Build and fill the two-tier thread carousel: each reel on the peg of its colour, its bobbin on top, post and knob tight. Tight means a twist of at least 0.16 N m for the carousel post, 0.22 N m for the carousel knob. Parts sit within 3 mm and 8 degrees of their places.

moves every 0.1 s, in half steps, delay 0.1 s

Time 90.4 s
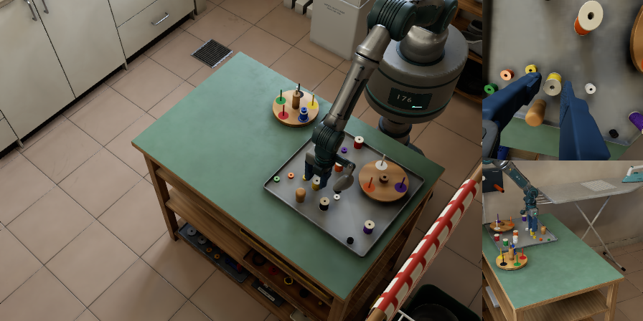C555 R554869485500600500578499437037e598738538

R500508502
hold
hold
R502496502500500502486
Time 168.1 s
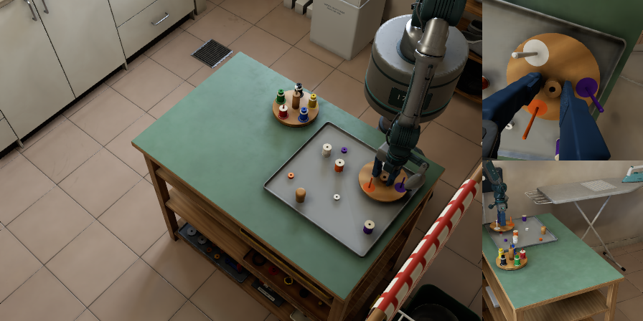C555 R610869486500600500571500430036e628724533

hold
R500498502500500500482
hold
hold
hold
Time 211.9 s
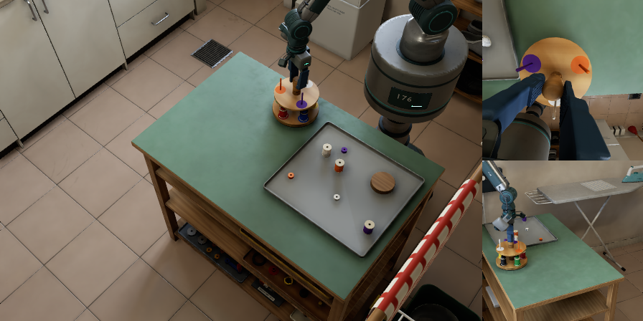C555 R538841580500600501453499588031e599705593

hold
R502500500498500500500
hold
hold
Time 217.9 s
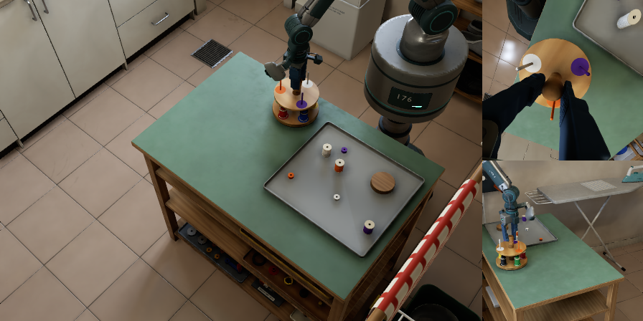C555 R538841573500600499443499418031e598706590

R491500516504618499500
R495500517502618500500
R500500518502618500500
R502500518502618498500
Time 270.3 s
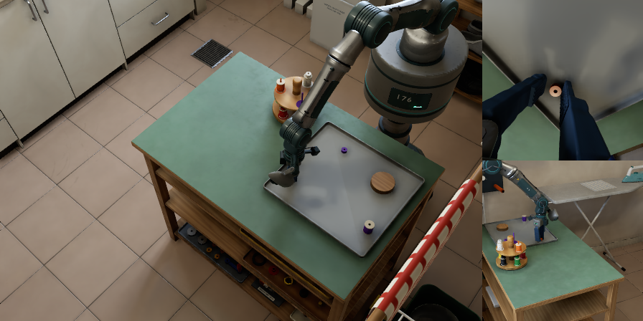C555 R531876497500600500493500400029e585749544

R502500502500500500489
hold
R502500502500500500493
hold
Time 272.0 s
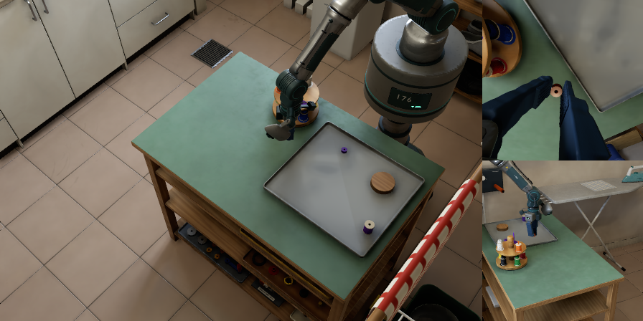C555 R529854529499600499493499400019e589724565

R496446593
R496448593
R497448595
R497448595
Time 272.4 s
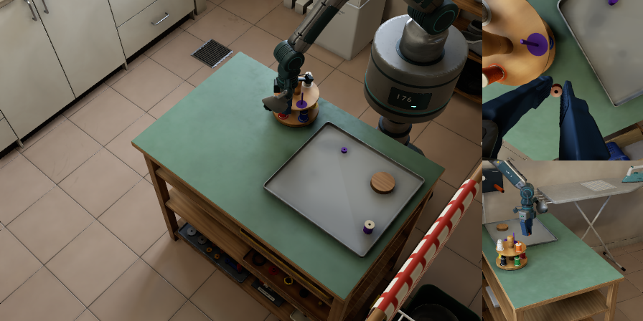C555 R528843549499600499493499400019e592714577

R498448592
R497456586
R499466578
R498486562
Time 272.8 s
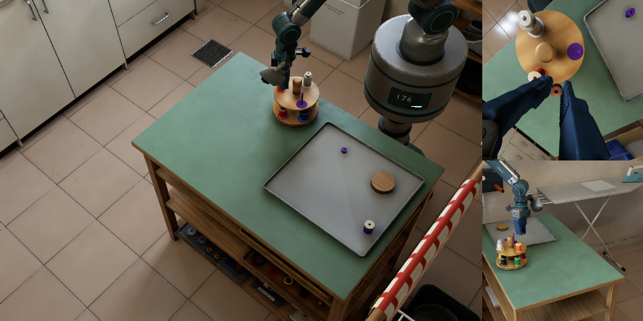C555 R527833568499600500493500400019e597707589

R499504545
R501516524
R502516510500500500500
R502510502
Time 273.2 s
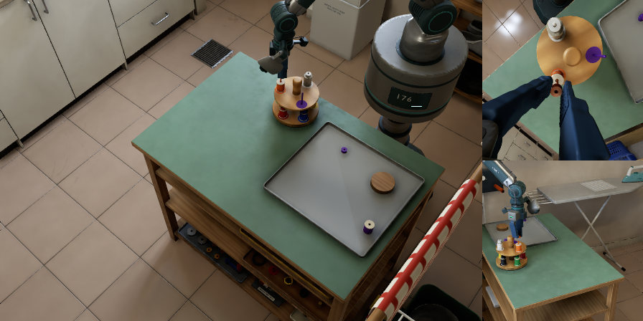C555 R526833578500600500493500400019e597707593

hold
R504498501
hold
hold
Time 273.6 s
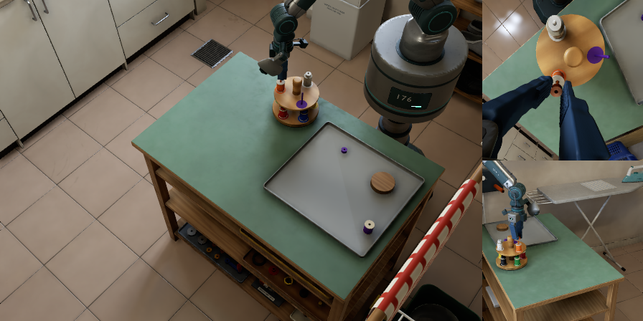C555 R526835578500600500493500400019e596707593

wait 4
R502502502
R502506502
R502510502
R502512500
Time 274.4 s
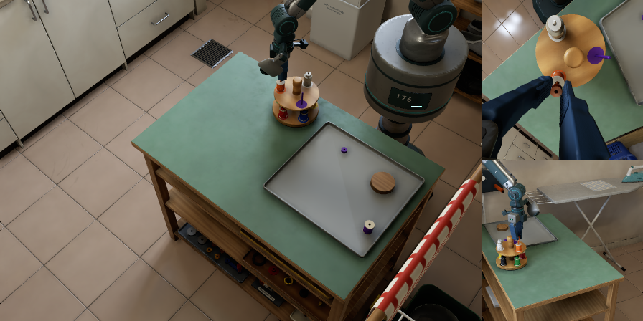C555 R526835578500600500493500400019e596708593

R502516500
R502518502
R502516502
R502514502
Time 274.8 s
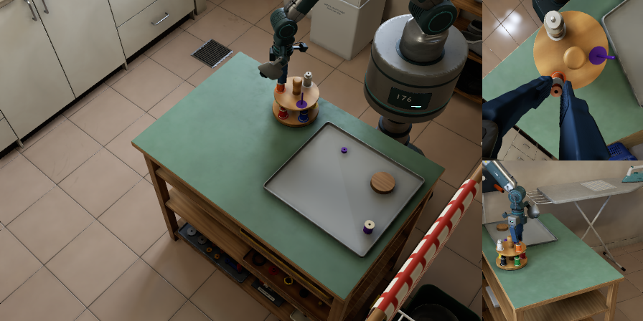C555 R526839578500600500493500400019e594709592

R502508502
R502506502
hold
hold
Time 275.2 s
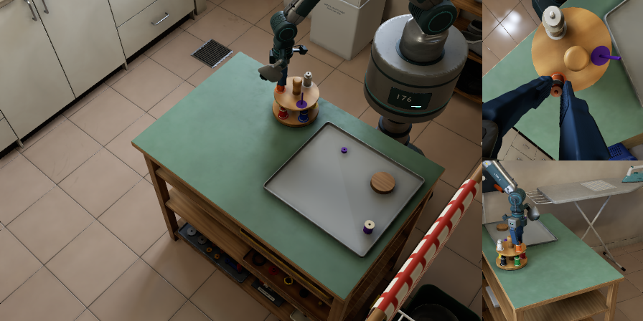C555 R526842578500600500493500400019e592710592

hold
R502498502500500500510
R502498502500500500508
hold
hold
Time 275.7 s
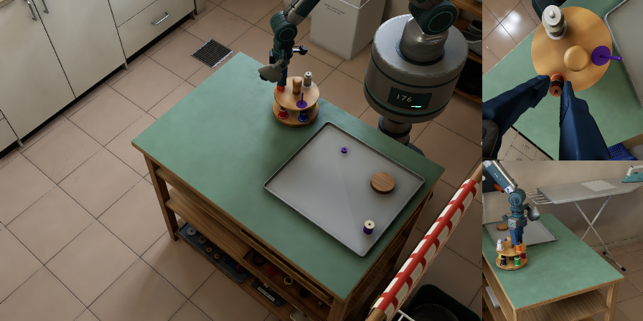C555 R526842578500600500493500400027e592711592

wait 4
R502496500
R502490500
R504474499
R505458495500502500500
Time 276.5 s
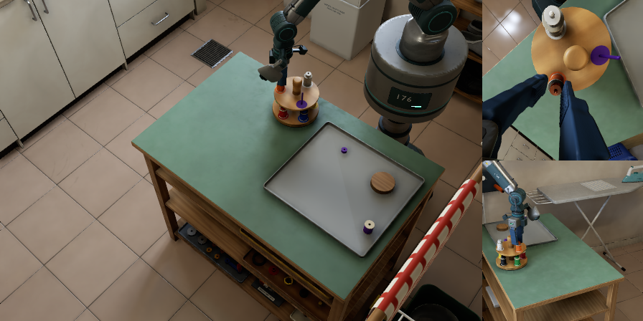C555 R526841578500600500493500400027e592710592

R512448479
R520450457500504500503
R533468430500506500500
R541488410500506500500
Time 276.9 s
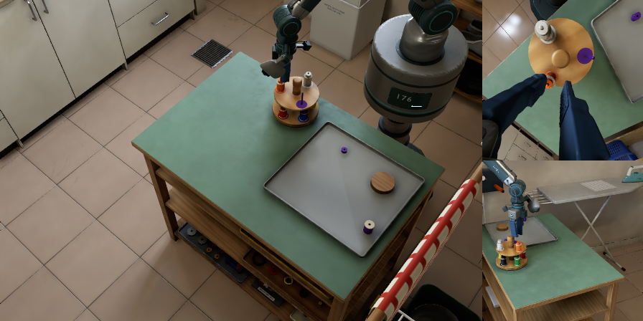C555 R529831571500600500490500400030e598706591

R545504401498506500500
R545512401498506500500
R548514403
R548514403500504498503
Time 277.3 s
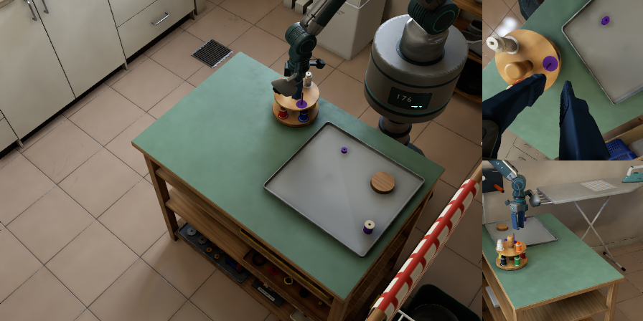C555 R538833550499600500486500401030e603705582

R546514403498506498500
R545516401498506500504
R545516401498504500500
R547514401498504500500
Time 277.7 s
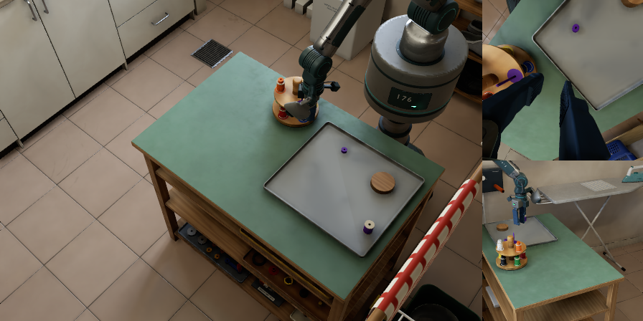C555 R548837528500600501482500402034e605708571

R546516403498504500500
R545514401498504500500
R545516401498504498500
R545514401498504498503
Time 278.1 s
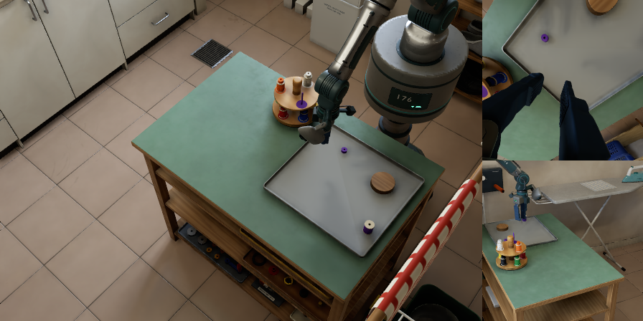C555 R557840507500600500479500402034e607713559

R546514403498506500500
R545514401498506500504
R547516401498504500500
R545516401498504500500
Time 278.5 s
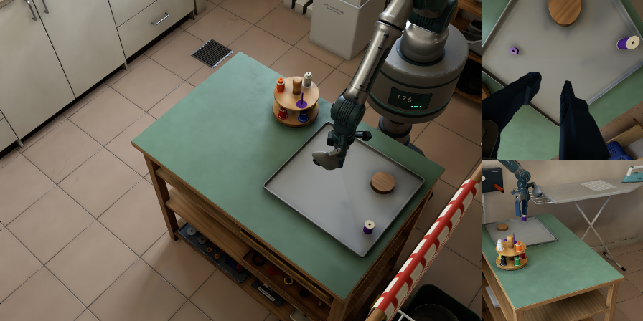C555 R566844485500600500475500403038e610719547

R546516403498504500500
R546514403498506500500
R546516403498506500503
R546520403498504500500
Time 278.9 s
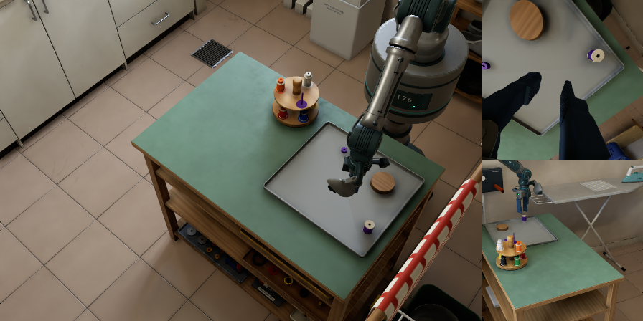C555 R576848464500600500471500404041e614729534

R543528408498504500500
R538536417498506500500
R528546439
R519548462498502498500
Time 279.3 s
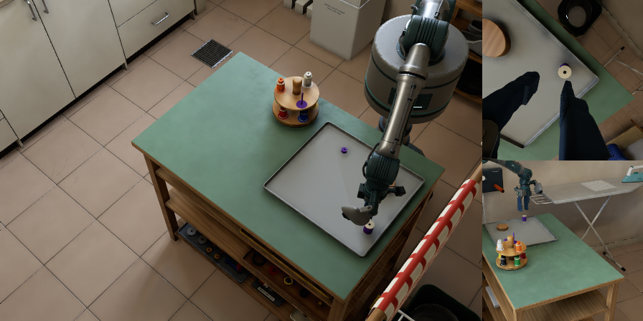C555 R584855444499600501468500405041e618743522

R509538484498502498500
R502524498498502500500
R500510502
R500502502
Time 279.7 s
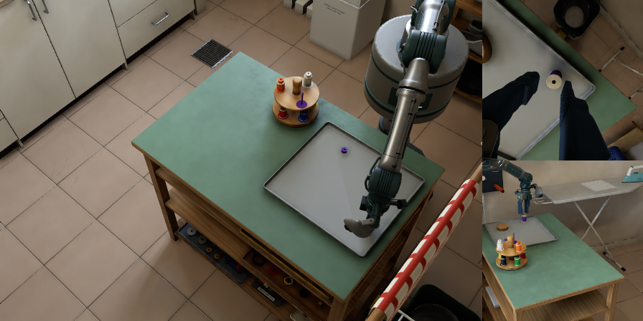C555 R586863441500600500467500406041e618752518

hold
hold
hold
R502516502500500500497
R502532502500500500496
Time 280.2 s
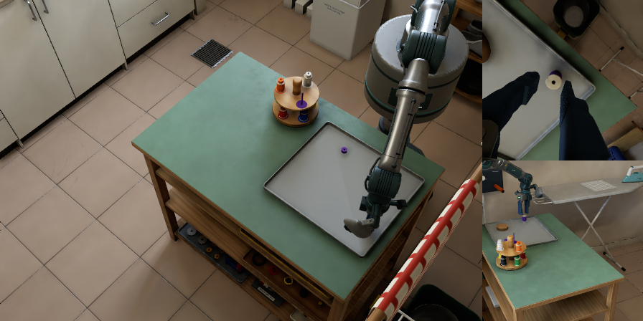C555 R586863441500600500467500406041e618752518

R502534502
R502522502
R503512504
R503508505
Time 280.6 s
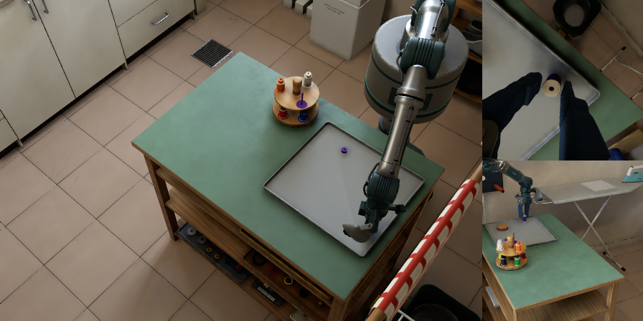C555 R586870440500600500467500406037e618757516

hold
hold
R500498502500500500486
hold
